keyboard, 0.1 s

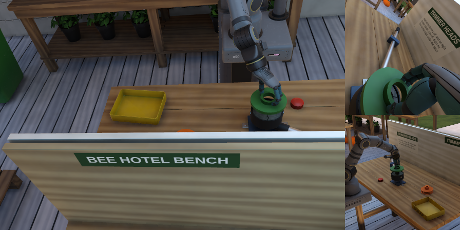R 223 767 734, 0 100 0, 59 0 -81, 45, tips 12 12 105, 17 69 105, 3 68 105. Base. Camera 918, -10 74 67, 99 13 0

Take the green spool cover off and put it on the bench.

> a5 r7 w5 x15 thumb -1 -6 4 index 1 4 2 middle 0 2 0
